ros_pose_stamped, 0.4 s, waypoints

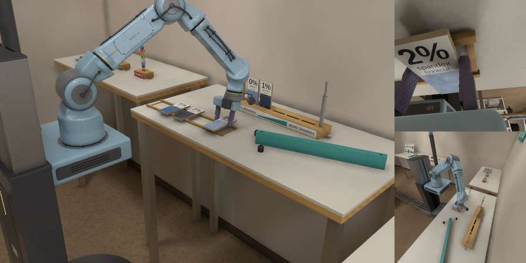R 531 -234 29, -19 0 -98, 6 -100 -1, 54. Base. Camera -458 -1183 616, 60 68 -41, 75 -66 0
pose: {position: {x: 0.5306, y: -0.2342, z: 0.0285}, orientation: {x: -0.995, y: -0.030, z: 0.097, w: 0.001}}
gripper: {position: 0.0545}
base: {forward: 0.0000, left: 0.0000, turn_left: 0.000}

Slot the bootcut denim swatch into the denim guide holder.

pose: {position: {x: 0.5535, y: -0.2570, z: 0.0840}, orientation: {x: -0.984, y: -0.063, z: -0.096, w: 0.135}}
gripper: {position: 0.0454}
base: {forward: -0.0002, left: 0.0000, turn_left: 0.000}
